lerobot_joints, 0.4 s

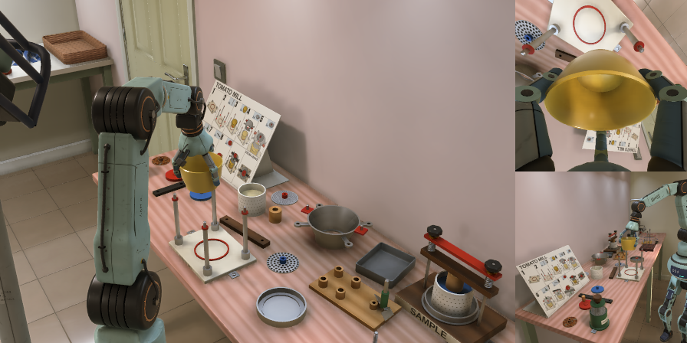R joints 19 8 99 1 49 -52, 490 -168 268, 27 -12 -96, 82 56 16, 111, tips 0 -67 148, 56 32 147, -51 29 147. Torso joints 293. Base. Camera -914 -175 1043, 87 -9 -49, -11 -99 0
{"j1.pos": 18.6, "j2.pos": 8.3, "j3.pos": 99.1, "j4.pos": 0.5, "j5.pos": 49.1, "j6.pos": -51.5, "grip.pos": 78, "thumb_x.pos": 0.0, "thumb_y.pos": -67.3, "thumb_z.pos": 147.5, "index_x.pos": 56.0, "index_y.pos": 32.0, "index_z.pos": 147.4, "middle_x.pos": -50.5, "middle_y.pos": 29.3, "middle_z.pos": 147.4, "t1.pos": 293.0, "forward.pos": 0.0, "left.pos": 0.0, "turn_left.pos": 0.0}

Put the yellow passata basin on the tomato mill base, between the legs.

{"j1.pos": 21.2, "j2.pos": 7.6, "j3.pos": 109.3, "j4.pos": -0.6, "j5.pos": 41.2, "j6.pos": -49.4, "grip.pos": 68, "thumb_x.pos": 0.0, "thumb_y.pos": -52.5, "thumb_z.pos": 148.5, "index_x.pos": 33.7, "index_y.pos": 19.0, "index_z.pos": 147.2, "middle_x.pos": -32.3, "middle_y.pos": 18.6, "middle_z.pos": 146.5, "t1.pos": 293.1, "forward.pos": 0.2, "left.pos": 0.1, "turn_left.pos": 0.0}
